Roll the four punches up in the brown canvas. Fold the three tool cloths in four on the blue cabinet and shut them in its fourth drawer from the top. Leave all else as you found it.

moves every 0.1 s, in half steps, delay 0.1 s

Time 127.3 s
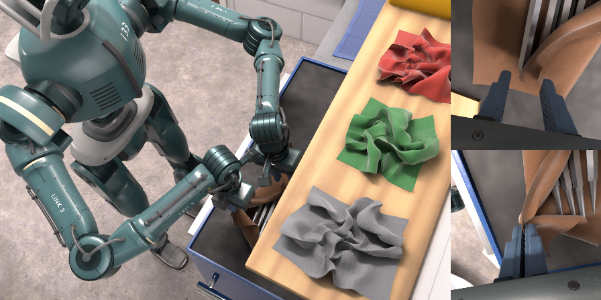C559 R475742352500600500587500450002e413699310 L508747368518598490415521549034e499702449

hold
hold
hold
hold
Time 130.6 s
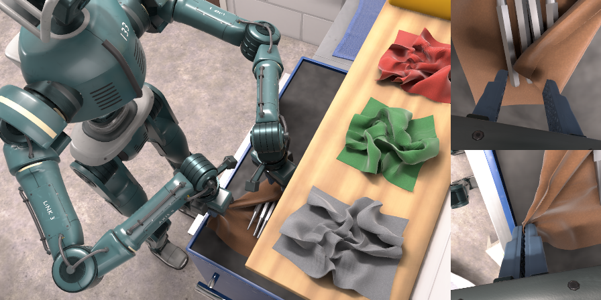C559 R463750353500600500587500450002e403703306 L503748364508600494439509578041e497700442

L492506491507530505500
L494508494506532506500
L497510495504530507500
L497510495504524507500
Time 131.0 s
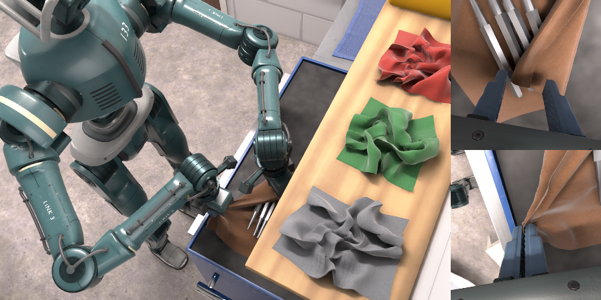C559 R463750353500600500587500450002e403703306 L501750363503600498459503591041e495699438

L498506497505518504500
L501502497
L500502500500502500500
hold
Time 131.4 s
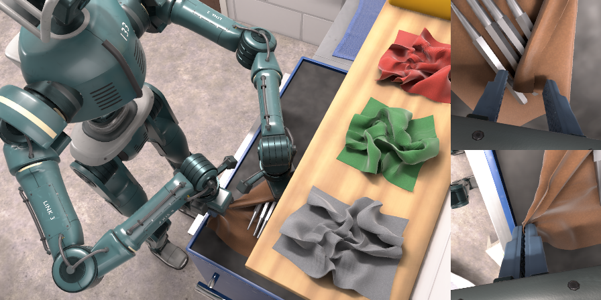C559 R463750353500600500587500450002e403703306 L501751362500600500469500595041e495699437

L500500500
hold
L500500500
L500502500
L500504500
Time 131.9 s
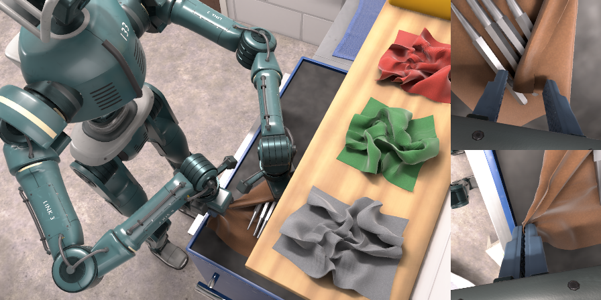C559 R463750353500600500587500450002e403703306 L501751362500600500469500595041e495699437

L500506500
L500506500
L502504499
L502504499
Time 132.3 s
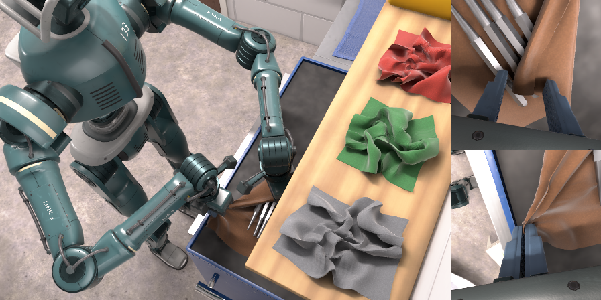C559 R463750353500600500587500450002e403703306 L501752362500600500469500595041e494700437

L500504500499498498500
hold
L500500500500500500500
hold
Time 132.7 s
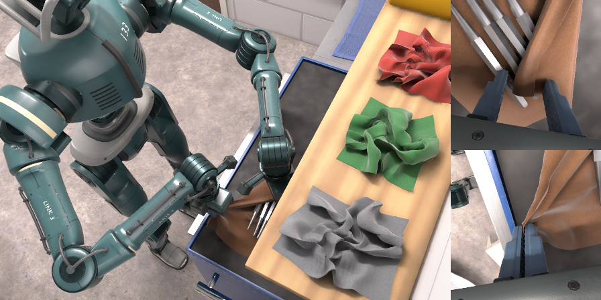C559 R463750353500600500587500450002e403703306 L501753362500600500468500595041e494700437

hold
L500498500500500500495
hold
L500500500
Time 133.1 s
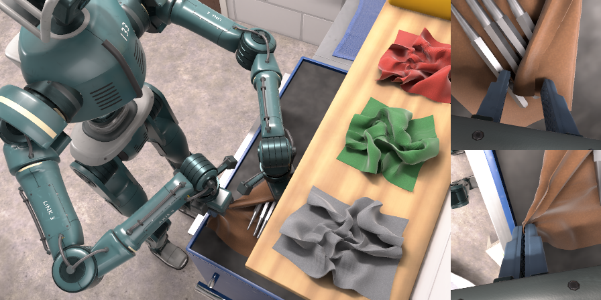C559 R463750353500600500587500450002e403703306 L501753362500600500469500595036e494700437

hold
L500500500500500500494
hold
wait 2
L500500500500500500494
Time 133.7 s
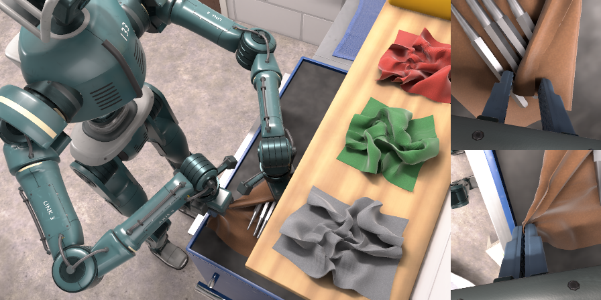C559 R463750353500600500587500450002e403703306 L501753362500600500469500595030e494700437

hold
hold
hold
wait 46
L500500500500500500490
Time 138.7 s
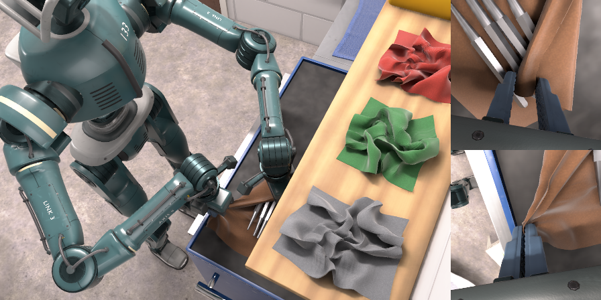C559 R463750353500600500587500450002e403703306 L501753362500600500469500595024e494700437

L500500500500500500490
hold
L500500500500500500504
L500500500500500500496
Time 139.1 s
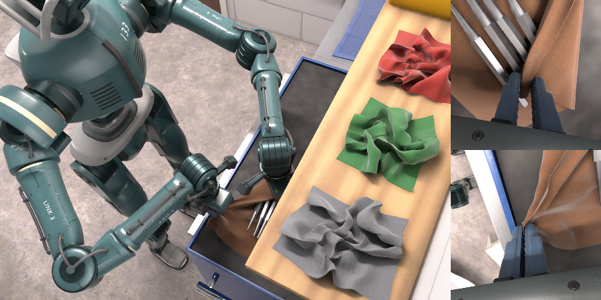C559 R463750353500600500587500450002e403703306 L501753362500600500469500595015e494700437

hold
hold
hold
L500500500500500500497
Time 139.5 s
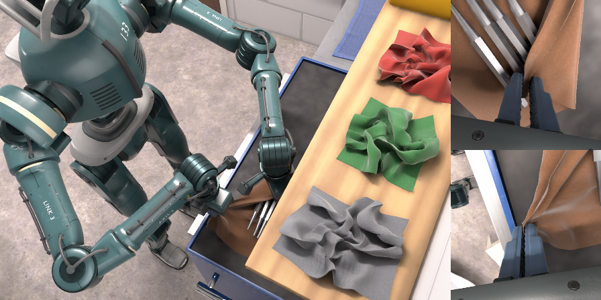C559 R463750353500600500587500450002e403703306 L501753362500600500469500595010e494700437

L500500500500500500497
hold
hold
L500500500500500500495
hold
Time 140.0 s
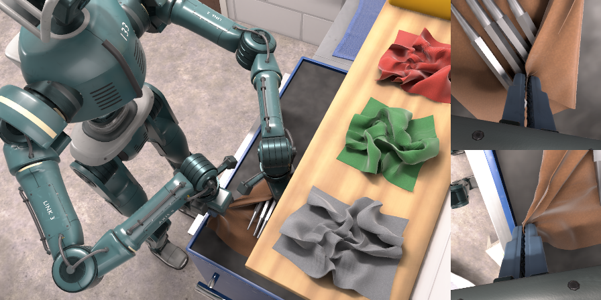C559 R463750353500600500587500450002e403703306 L501753362500600500469500595002e494700437

hold
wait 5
L499490505500494500500
L496480514500488500500
L494472522500484500500
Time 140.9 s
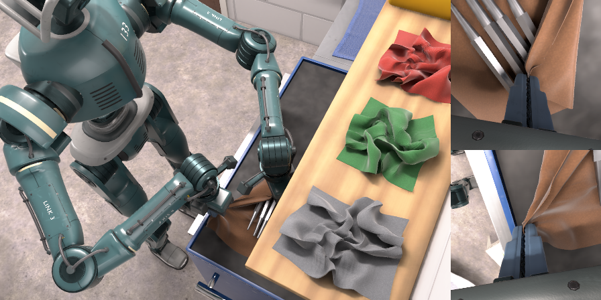C559 R463750353500600500587500450002e403703306 L501751363500600500466500594002e495699438

L489468529500480500500
L486472531500476500500
L483478535501474502500
L481484539501476502500e514500536
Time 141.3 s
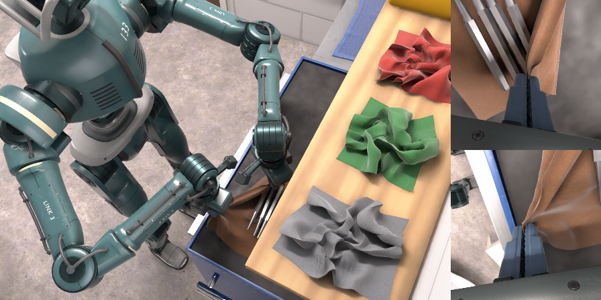C559 R463750353500600500587500450002e403703306 L498745369501600500451501587002e498699445

L477488541501476502500
L473490541500476500500
L472492539500476500500e511498535
L473496537501476502500e512488532
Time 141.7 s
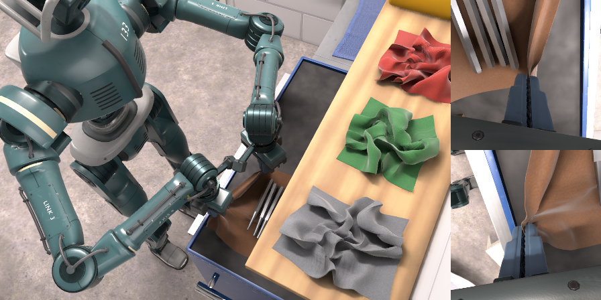C559 R463750353500600500587500450002e403703306 L492742379501600499434501575002e501700453

L471502533501476502500e508494526
L470510531500476500500
L470516529500478500500
L470524529501478502500
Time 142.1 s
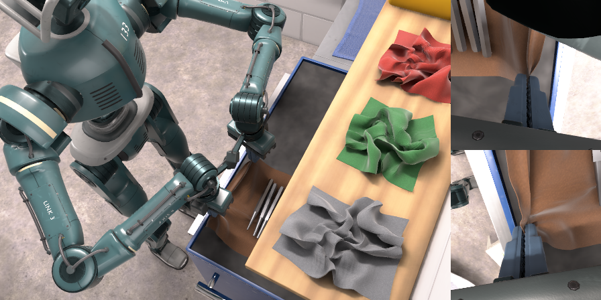C559 R463750353500600500587500450002e403703306 L487743385500600499422501563002e502701459

L471530526501478502500
L475528521500482500500
L480520514500488500500
L491510508
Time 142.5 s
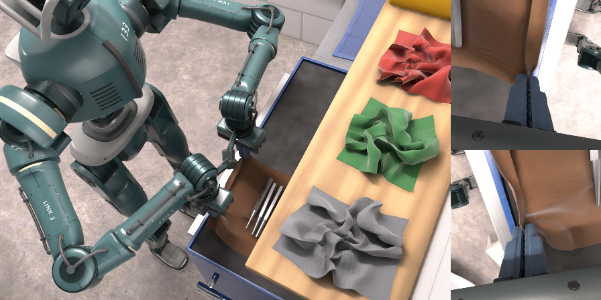C559 R463750353500600500587500450002e403703306 L481749390500600499414500551002e501705462

hold
hold
hold
R497500502 L497500502
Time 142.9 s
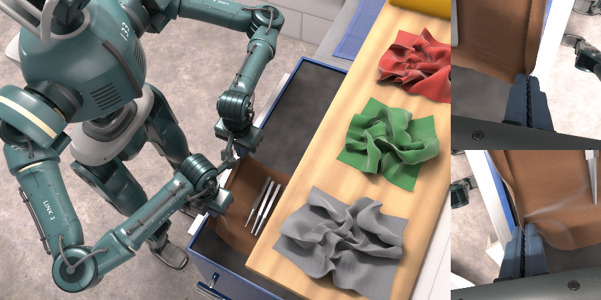C559 R463750353500600500587500450002e403703306 L480750391500600499413500550002e501705463

R491500505 L495502503
R485500506 L491502505502500499500
R483502507 L489500504
R482502508 L489500504
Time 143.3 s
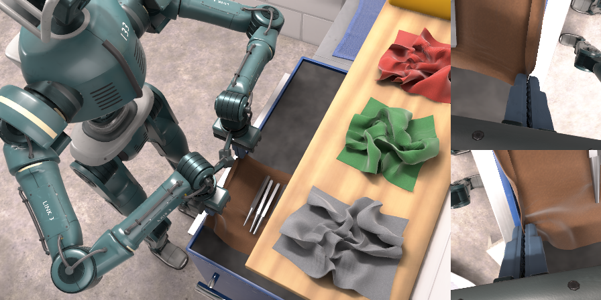C559 R460750354500600500587500450002e402704306 L478750392500600500413500550002e501706463

R482500508 L490502506
R486500508498500501500 L491502505
R490500506 L495500503
hold
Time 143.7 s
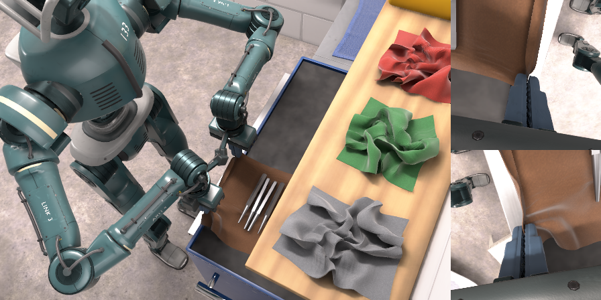C559 R457750356500600499587500450002e401704306 L477750393500600500413500550002e501706463

L498500501
hold
hold
hold
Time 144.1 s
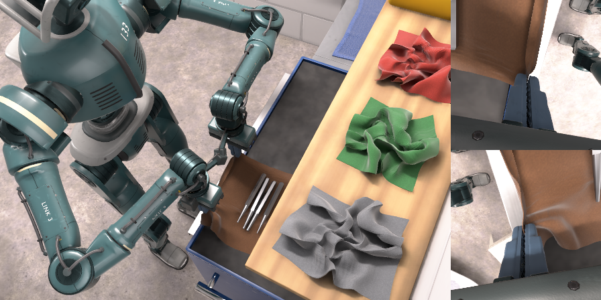C559 R457750356500600500587500450002e401704306 L476750393500600500413500550002e501706463

R498500501502500499518 L500500500500500500518
R498500504502500499519 L498498501500500500519
R496498505 L497496502
R495494503500500500506 L497494502500498500508
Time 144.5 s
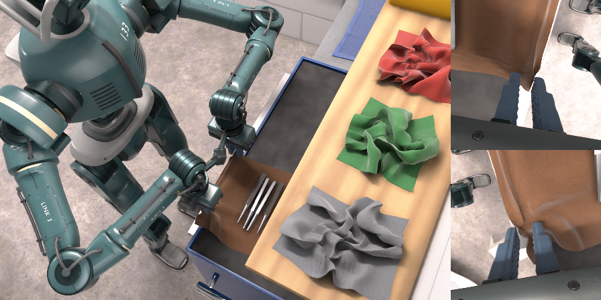C559 R456750356500600500587500450021e400704305 L476750393500600500413500550021e501706463

R495490503 L497490502
R495488503 L497486502
R497484502 L497482502e506484499
R498480501 L497482502e508476498
